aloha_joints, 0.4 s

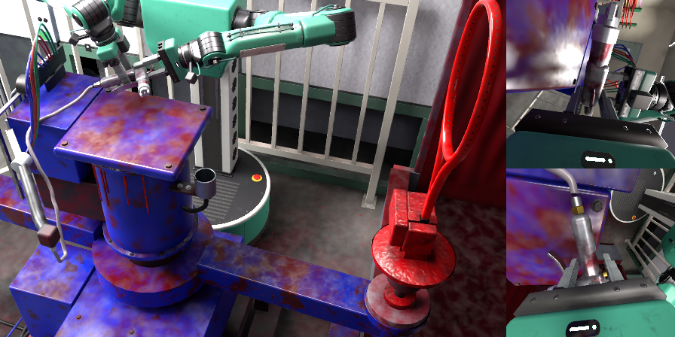R joints 126 18 -103 76 -41 86 -51, 584 2 1222, -12 31 -94, -95 -30 2, 48. L joints -50 133 66 113 148 -19 57, 572 38 1234, 33 -88 -33, 11 -31 95, 32. Torso joints 576. Camera 1789 693 2120, -71 -19 -68, -28 96 2
[-0.865, 2.316, 1.159, 1.973, 2.575, -0.327, 0.998, 0.29, 2.201, 0.318, -1.795, 1.323, -0.714, 1.507, -0.882, 0.44, 0.576]

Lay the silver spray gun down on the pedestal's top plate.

[-0.863, 2.305, 1.161, 1.980, 2.575, -0.321, 0.997, 0.00, 2.204, 0.320, -1.796, 1.332, -0.719, 1.502, -0.878, 0.00, 0.576]
